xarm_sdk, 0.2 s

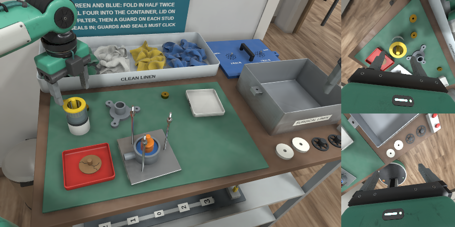R 570 -219 260, 0 0 -100, 0 -100 0, 110. L 518 449 152, 0 -2 -100, 90 -44 1, 72. Base. Camera 77 190 591, 70 1 -72, 13 -98 12
right.set_servo_cartesian([570.4, -219.5, 259.6, 179.9, 0.1, 0.0])
right.set_gripper_position(850)
left.set_servo_cartesian([518.4, 448.7, 152.0, 179.5, 0.8, 64.2])
left.set_gripper_position(554)
base.move(0.0, 0.0, 0.0)

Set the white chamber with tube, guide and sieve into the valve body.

right.set_servo_cartesian([570.5, -219.7, 259.6, 180.0, 0.1, 0.0])
left.set_servo_cartesian([520.5, 456.8, 149.7, 179.5, 0.4, 64.6])
base.move(0.0, 0.2, 0.0)
